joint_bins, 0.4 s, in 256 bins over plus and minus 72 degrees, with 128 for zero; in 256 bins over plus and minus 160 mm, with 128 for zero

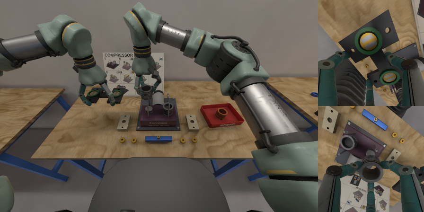R joints 103 1 -80 72 -128 130 116, 506 61 236, 0 0 -100, -1 100 0, 49, tips 0 -32 146, 28 16 146, -29 16 146. L joints 112 48 -96 105 -113 118 18, 470 252 214, 0 0 -100, 100 1 0, 92, tips 0 45 150, 49 -32 147, -48 -33 148. Torso joints 292. Base. Head 0 45. Camera 108 3 529, 70 0 -71, 0 -100 0

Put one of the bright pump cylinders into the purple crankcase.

121 130 128 134 125 124 133 62 128 128 128 128 128 128 128 128 128 128 128 128 128 128 128 128 138 128 128 128 128 128 128 128 128 128 128 128 128 128 128 128
